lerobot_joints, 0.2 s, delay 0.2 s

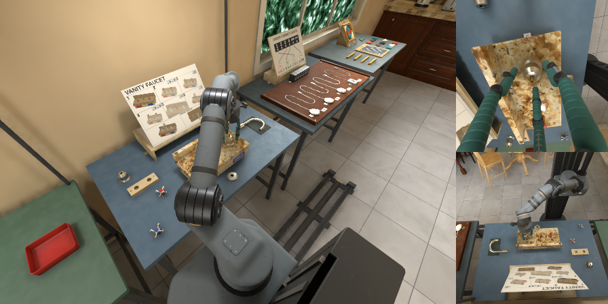R joints -2 55 58 54 -23 80 162, 516 -385 126, 0 -1 -100, -84 -54 1, 66. Torso joints 775. Base. Camera -3 115 807, 49 -46 -74, -69 -73 0
{"j1.pos": -2.4, "j2.pos": 54.9, "j3.pos": 57.8, "j4.pos": 54.0, "j5.pos": -23.3, "j6.pos": 80.4, "j7.pos": 162.0, "grip.pos": 51, "t1.pos": 774.6, "forward.pos": 0.0, "left.pos": 0.0, "turn_left.pos": 0.0}

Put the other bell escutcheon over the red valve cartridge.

{"j1.pos": 1.6, "j2.pos": 45.5, "j3.pos": 46.8, "j4.pos": 59.3, "j5.pos": -26.1, "j6.pos": 87.7, "j7.pos": 124.8, "grip.pos": 51, "t1.pos": 774.5, "forward.pos": 0.0, "left.pos": 0.0, "turn_left.pos": 0.0}
